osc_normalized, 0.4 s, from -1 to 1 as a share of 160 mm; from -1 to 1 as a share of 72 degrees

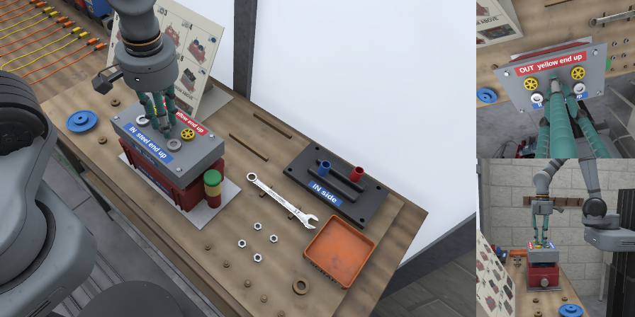R 407 48 1047, 0 0 -100, 49 -87 0, 29. Base. Camera 155 -365 1560, 46 37 -81, 65 -76 2

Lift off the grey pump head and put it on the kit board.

[-0.006, 0.001, 0.066, 0.000, 0.000, 0.000, 1.00, 0.000, 0.000, 0.000]
